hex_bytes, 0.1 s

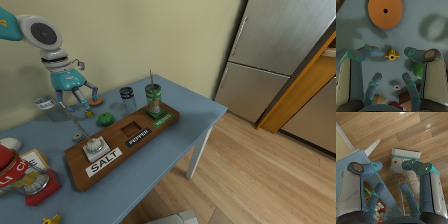R 355 4 222, 0 100 -1, -40 -1 -91, 49, tips 0 -31 123, 32 0 123, 0 31 123, -32 0 123. L -308 252 325, 0 100 0, 67 0 74, 61, tips 0 37 123, 37 0 123, 0 -37 123, -37 0 123. Base. Head -13 42. Camera 1129, 0 67 74, 100 0 0

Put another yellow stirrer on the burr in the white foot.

8008008008008008009AF8008008008008008008008008008008008007FC80286C800800800B038007EB8017EB800801800815801815800801800800800800800
